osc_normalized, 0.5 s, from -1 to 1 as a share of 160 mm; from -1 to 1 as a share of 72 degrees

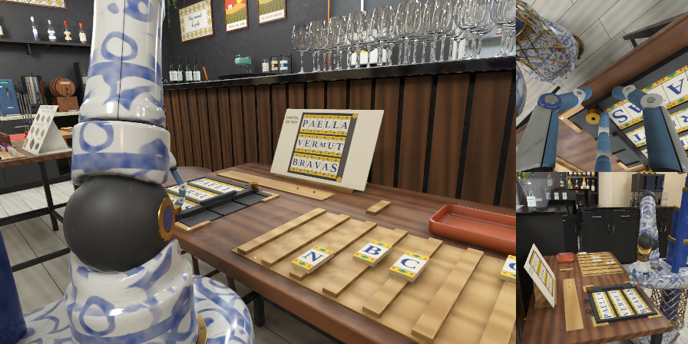R 281 345 28, 0 -1 -100, 91 41 0, 42, tips 0 -26 147, 22 13 146, -29 21 149. Base. Camera -63 -344 291, 68 69 -25, 70 -71 -4

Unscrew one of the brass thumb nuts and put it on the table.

[-0.056, -0.133, 0.001, 0.000, 0.000, 0.000, 0.55, 0.000, 0.000, 0.000, 0.000, 0.000, 0.000, 0.019, -0.021, -0.010, 0.000, 0.002, 0.001]
